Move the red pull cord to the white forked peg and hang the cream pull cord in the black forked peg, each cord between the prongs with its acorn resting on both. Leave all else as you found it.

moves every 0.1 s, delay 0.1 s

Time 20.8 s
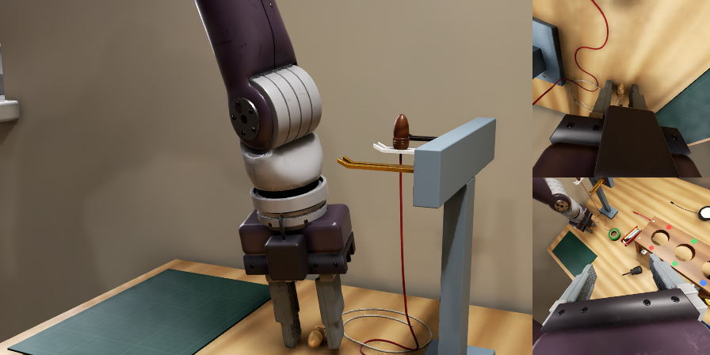C511 R454506332560573534539511408094e410396319 L505572406515598514406510532030e466453406

hold
hold
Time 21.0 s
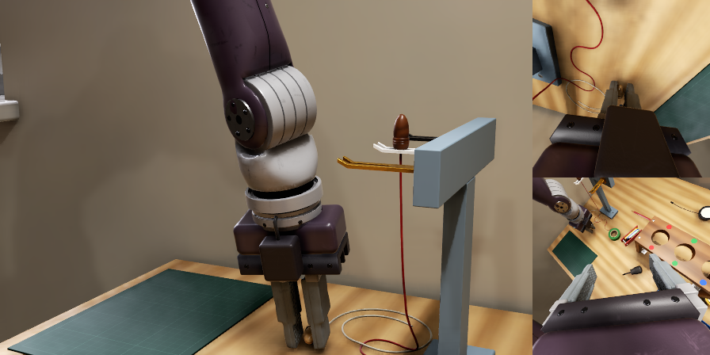C511 R454506333560573534539511408094e410396319 L505572406516598514406511532012e465453406

hold
hold
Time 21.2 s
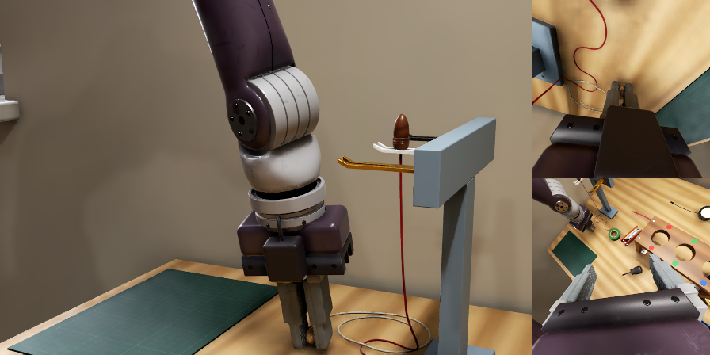C511 R455506332560573534539511408094e410396319 L504572406515598514406510532012e465453406

hold
L500494501500500498500
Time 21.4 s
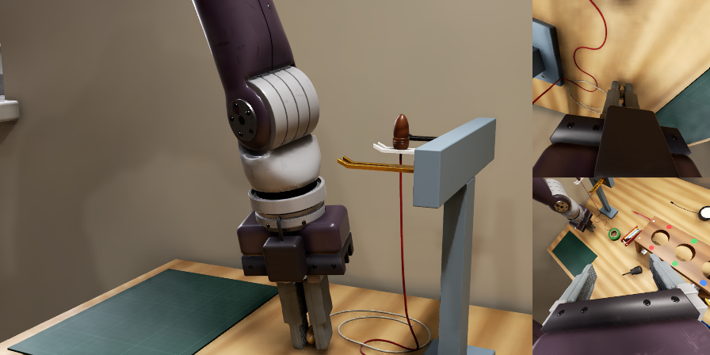C511 R454506332560573534539511408094e410396319 L504572406515598514406510532012e465453406

L499485502500499496500
L498478502498497494500
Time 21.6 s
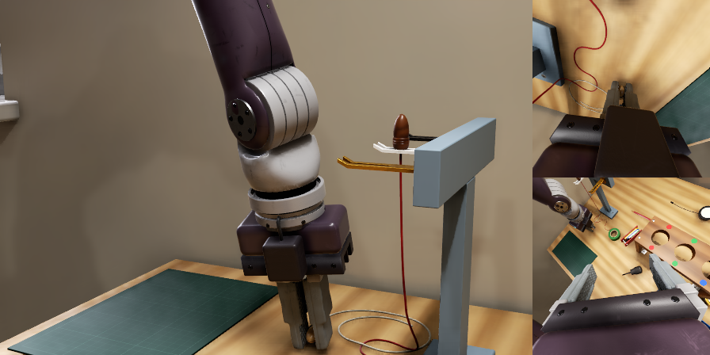C511 R455506333560573534538511408094e410396319 L505570406517598513406512532012e464451406

L497476501494496493500
L497478501490494493500
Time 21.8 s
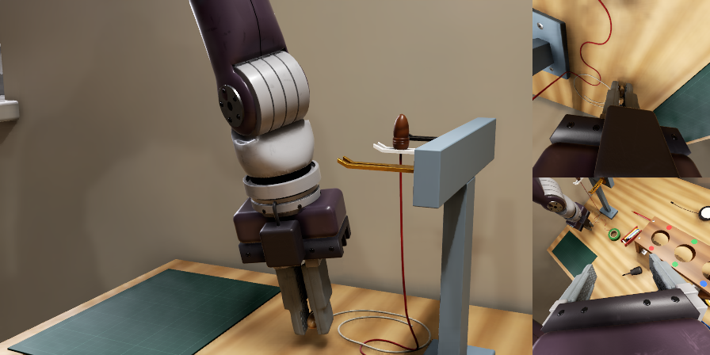C511 R455506332560573534539511408094e410396319 L505565406523597511406519528012e460447408

L499481501487492492500
L500482501486491492500
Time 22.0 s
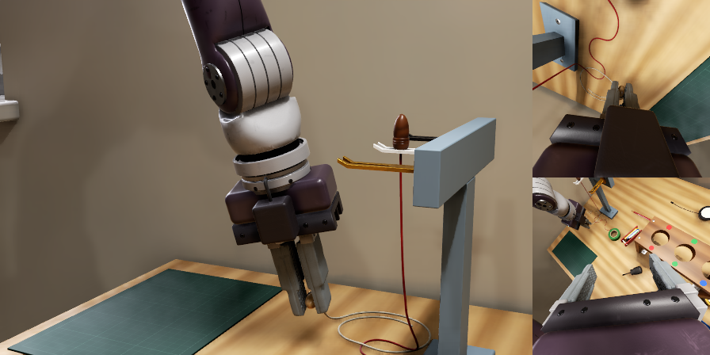C511 R455506332560573534539511408094e410396319 L504560406528596503406527521012e457443411

L500481502485492493500
L500480502485492493500
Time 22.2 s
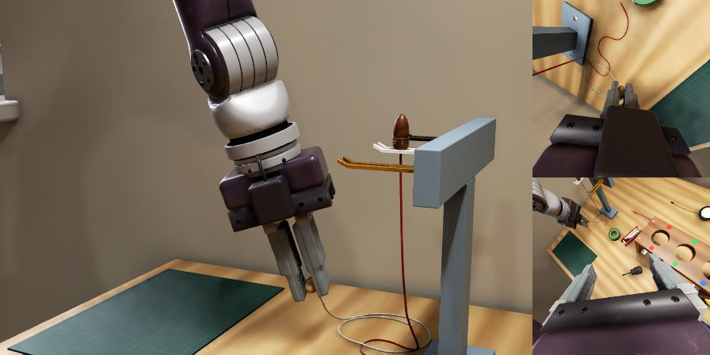C511 R455506333560573534539511408094e410396319 L505557406533594495407534512012e454440415

L499480501485491494500
L499480501484491495500
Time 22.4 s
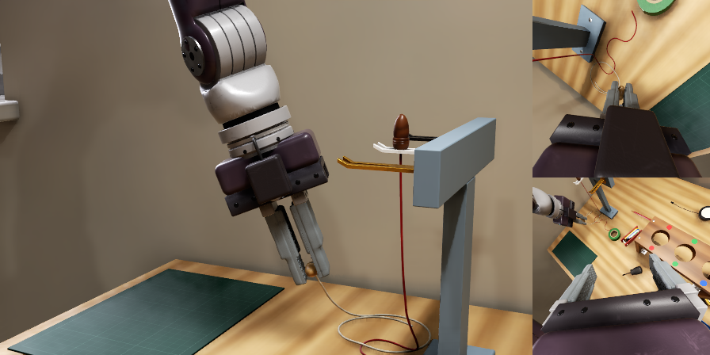C511 R455506333560573534539511408094e410396319 L505553406538592488408539502012e452437418

L499480501484491496500
L499480502484491496500
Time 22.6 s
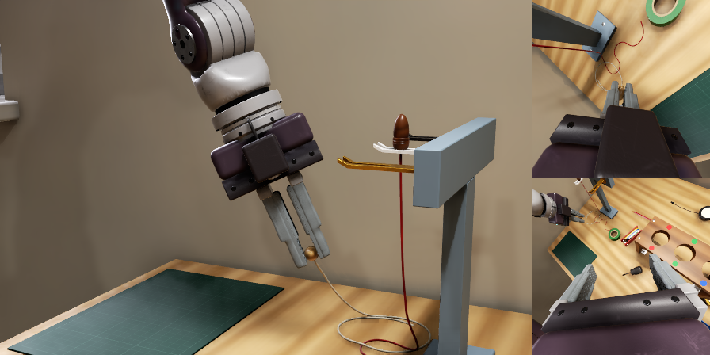C511 R455506333560573534539511408094e410396319 L505548407542588480409541491012e452434421

L499479502484490497500
L500479502484490498500
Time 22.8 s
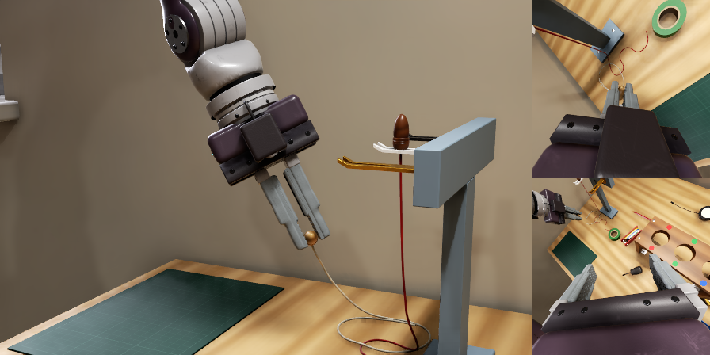C511 R455506333560573534539511408094e410396319 L505544407546585473412542479012e451431423

L501479502484490498500
L502479503484490498500
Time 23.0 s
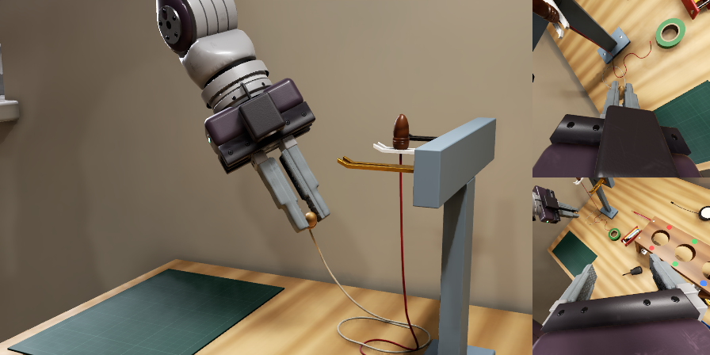C511 R455506333560573534539511408094e410396319 L505540407549581467414540468012e451428426

L502480504484490497500
L503480504485490497500
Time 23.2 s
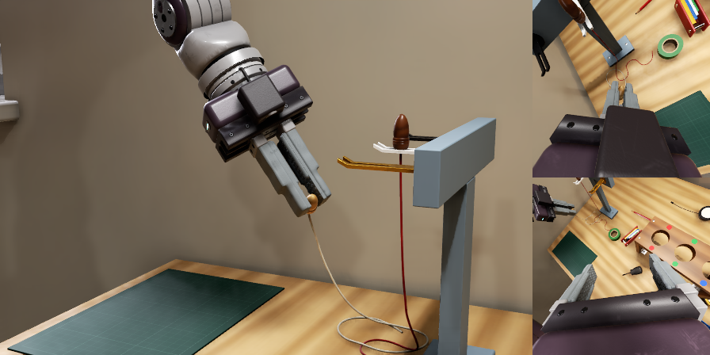C511 R455506333560573534539511408094e410396319 L506536408552577464417538460012e450427429

L504482504485489497500
L505482504485489497500
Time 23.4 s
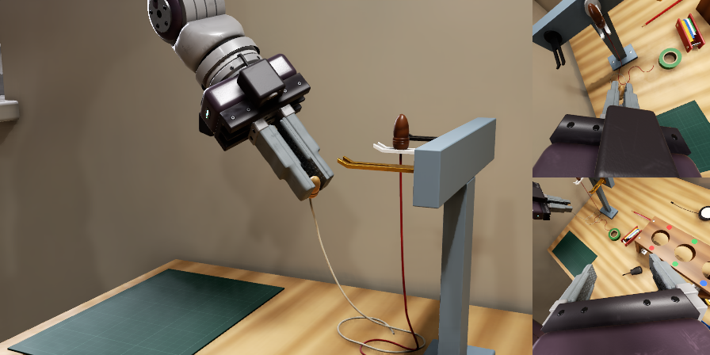C511 R455506333560573534539511408094e410396319 L507532409558570459422534447012e449426430

L506483505486489496500
L507484506486488495500
